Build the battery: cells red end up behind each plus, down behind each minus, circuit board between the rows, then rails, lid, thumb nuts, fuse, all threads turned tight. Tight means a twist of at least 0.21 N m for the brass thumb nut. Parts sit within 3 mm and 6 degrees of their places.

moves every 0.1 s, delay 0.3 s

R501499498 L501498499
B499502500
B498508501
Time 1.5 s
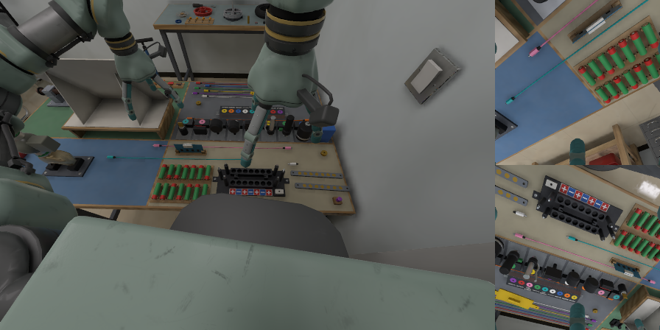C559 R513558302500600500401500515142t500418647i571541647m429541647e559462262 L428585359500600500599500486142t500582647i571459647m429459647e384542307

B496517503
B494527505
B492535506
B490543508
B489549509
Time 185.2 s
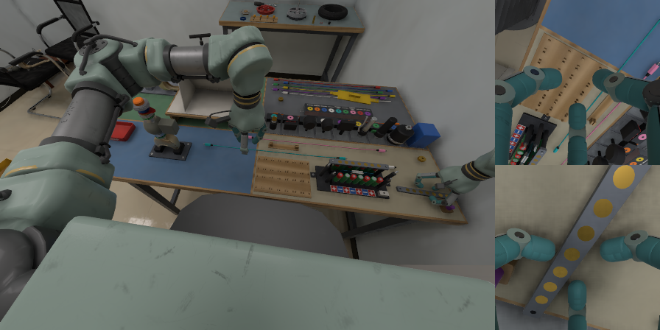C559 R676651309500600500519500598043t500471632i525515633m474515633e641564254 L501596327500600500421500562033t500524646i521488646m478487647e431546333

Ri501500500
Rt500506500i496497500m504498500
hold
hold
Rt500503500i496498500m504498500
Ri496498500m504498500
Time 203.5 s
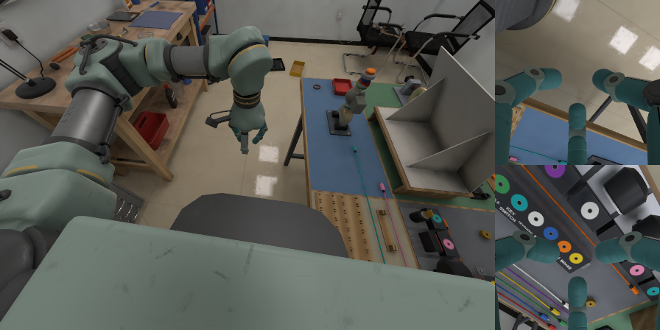C559 R663614216506600498473504596035t500474632i522513633m478513633e619540163 L501596328500600500421500562033t500524646i521488646m478487647e431546334

R542521445495472496500
R542521445495472496500
R542521446495472496500
R542521447494472496500
R541521449494474496500
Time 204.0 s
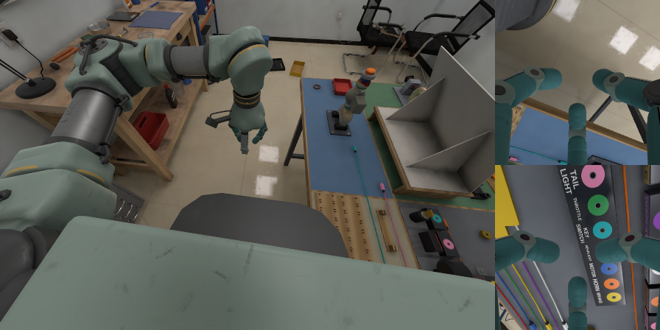C559 R685626189513599496432512572035t500474632i522513633m478513633e618544161 L501596328500600500421500562033t500524646i521488646m478487647e431546334

R539519452494475496500
R532516459495479497500
R524511469496484498500
R513505483497490499500
R505501493
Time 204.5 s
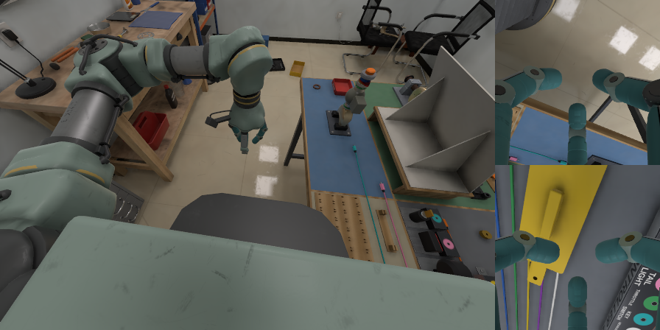C559 R703636165520598494410520538035t500474633i522513633m478513633e625555169 L501596328500600500421500562033t500524646i521488646m478487647e431546334

hold
hold
hold
hold
hold
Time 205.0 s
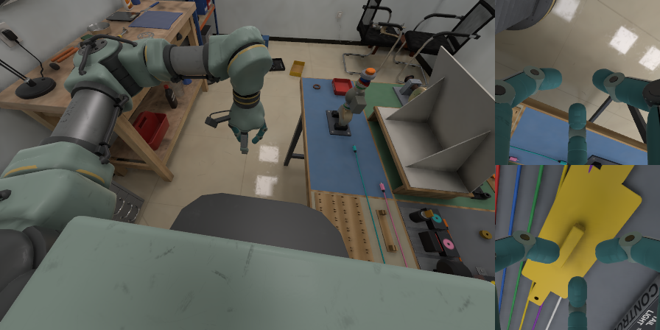C559 R707637161521598493407522529035t500474633i522513633m478513633e628559174 L501596328500600500421500562033t500524646i521488646m478487647e431546334

hold
hold
R499498500
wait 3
R500504504
R502509507
R504517510500499499500
R505521510
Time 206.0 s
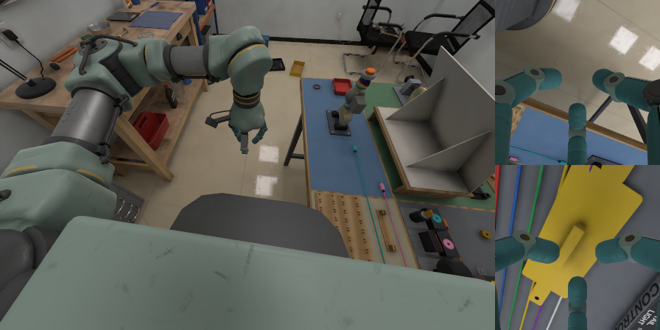C559 R707637161521598493407522529035t500474633i522513633m478513633e628559174 L501596328500600500421500562033t500524646i521488646m478487647e431546334

R505521507500499500500
R504518503
R503512501
R500507499
R499502499
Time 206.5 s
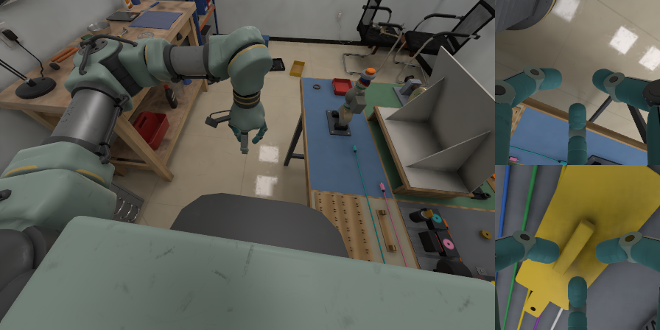C559 R709646165521598493407522528035t500474633i522513633m478513633e631565180 L501596328500600500421500562033t500524646i521488646m478487647e431546334

hold
hold
Rt500505500i496498500m504498500
Rm505497500
Rt500505500i496497500
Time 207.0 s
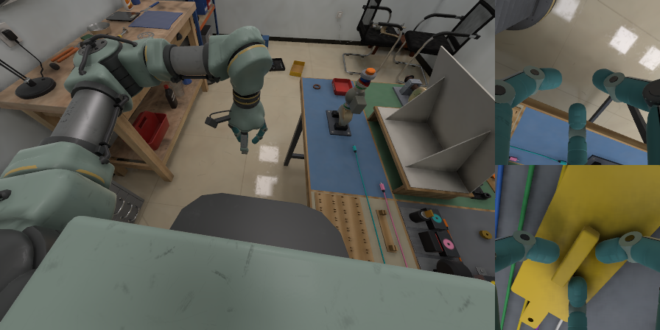C559 R710650165521598493407522528035t500474633i522513633m478513633e633570187 L501596328500600500421500562033t500524646i521488646m478487647e431546334

Rt500504500i496497500m505497500
Ri496497500m505497500
Rt500498500i495498500m505497500
Ri495498500m505497500
Ri495497500m505496499
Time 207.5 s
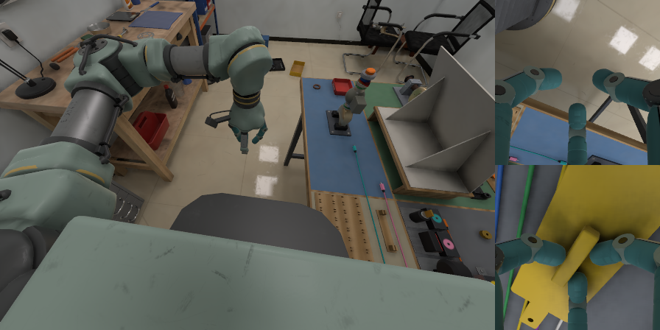C559 R710650165521598493407522528022t500480633i517509633m484510633e633570187 L501596328500600500421500562033t500524646i521488646m478487647e431546334

Ri495497500m505496499
Ri495497500m505496499
Ri495497499m505497499
Ri495497499m505497499
Ri495497499m501499499
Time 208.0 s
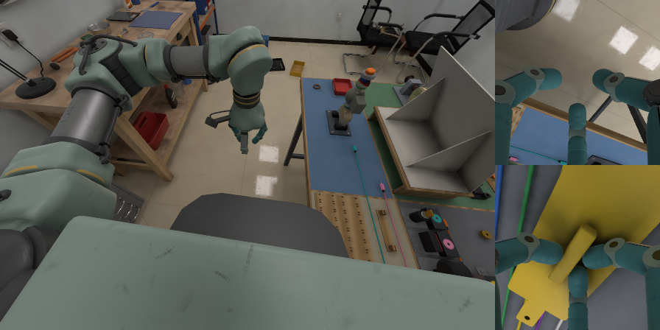C559 R710650165521598493407522528015t500477633i510506633m491506633e633570187 L501596328500600500421500562033t500524646i521488646m478487647e431546334

Rt500504499i499499499m501498499
Rt500507497i496497496m504497496
Rt500509496i493495493m508494493
Rt500510495i491493492m510493492
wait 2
R498496500
R498491500
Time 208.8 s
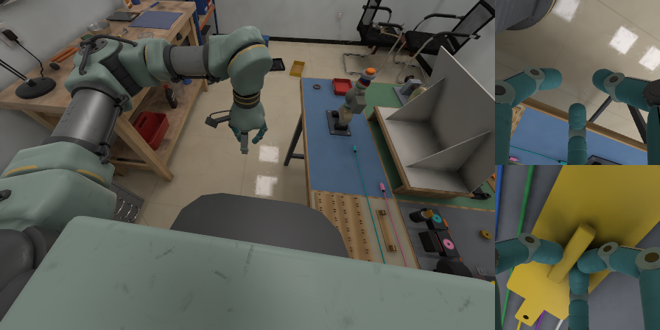C559 R710649165521598493407522528009t500478633i506505632m494505632e633570187 L501596328500600500421500562033t500524646i521488646m478487647e431546334

R497482502500499500500
R494474505500498500500
R487469513500496500500e485468465
R480468520499493501500
R473468529499491501500
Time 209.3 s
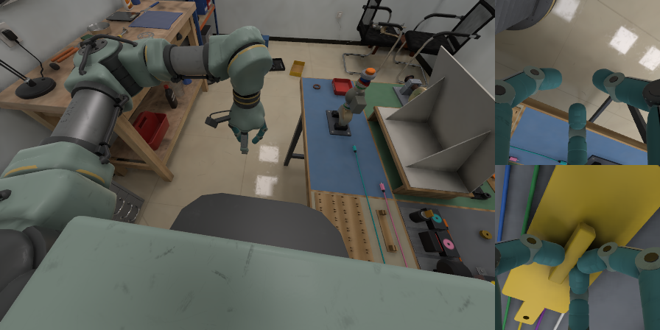C559 R710645166521598493406522527008t500479632i506505632m494505633e631564181 L501596328500600500421500562033t500524646i521488646m478487647e431546334

R466469538498488502500
R460471546498486503500
R457472551498484503500e486467485
R455474553499483504500
R454477553499483504500
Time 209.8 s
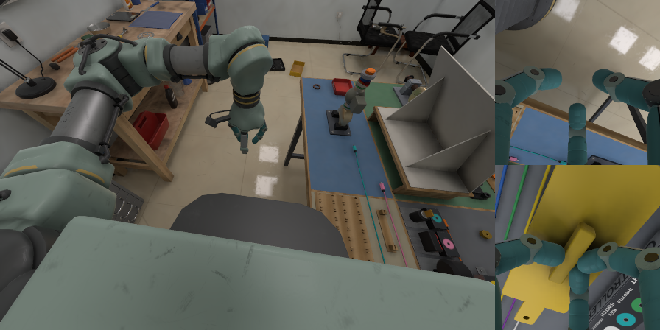C559 R698631180520598493403521512008t500479632i506505632m494505633e623546167 L501596328500600500421500562033t500524646i521488646m478487647e431546334

R453482554498483504500
R453486555498483504500e502484505
R452489556499482504500
R452490555499482504500
R452489554499482503500
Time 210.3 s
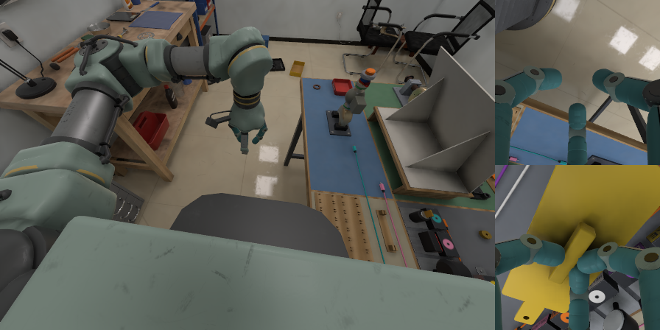C559 R677621205516598494402516486008t500479632i506505632m494505633e620534165 L501597328500600500421500562033t500524646i521488646m478487647e431546334

R453489554499482503500
R453489555499482503500e520499525
R453489555499483504500e523503529
R452489555499483504500e526507536
R452490554499483503500e527510540
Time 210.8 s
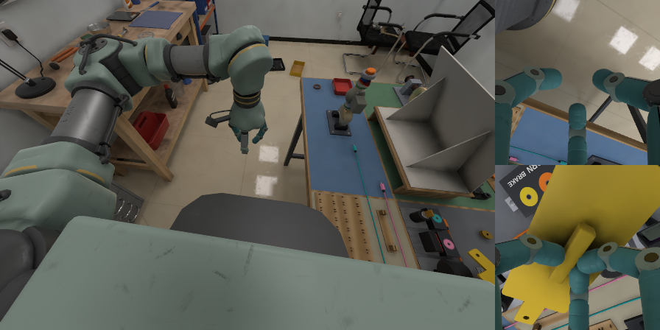C559 R656617230513599496410510458008t500479632i506505632m494505633e626530172 L501596328500600500421500562033t500524646i521488646m478487647e431546334

R452489554499482503500
R453489554499482503500
R453489554499482503500
R453489554500482503500
R453489554500482503500
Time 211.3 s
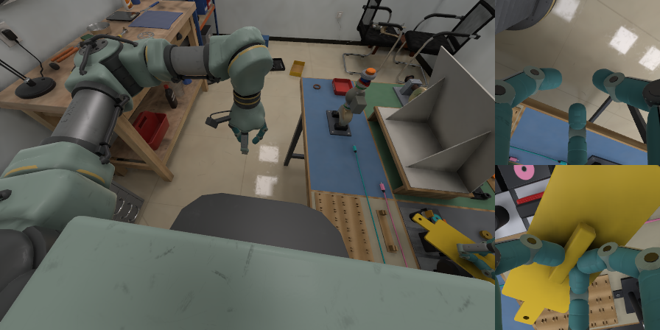C559 R634613256509600497425505434008t500479632i506505632m494505633e638534191 L501596327500600500421500562033t500524646i521488646m478487647e431546333

R453489555500483503500
R452489555500483503500
R452489555500483503500
R452488554500482502500e494521584
R452489554500482502500
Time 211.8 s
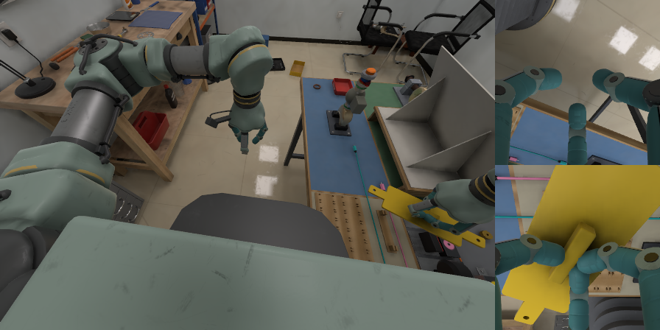C559 R615609279506600498444502417008t500479632i506505632m494505633e646544215 L501596327500600500421500562033t500524646i521488646m478487647e431546333

R453488554501482502500
R453489553501483503500
R457490548501484502500
R465491540501487502500
R475493528501491501500
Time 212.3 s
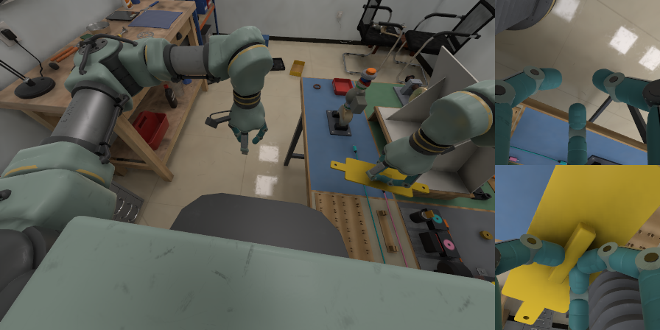C559 R591604307502600499472500404008t500479632i506505632m494505633e640554259 L501596327500600500421500562033t500524646i521488646m478487647e432546333

R486495514501495501500
hold
R499498499
hold
hold
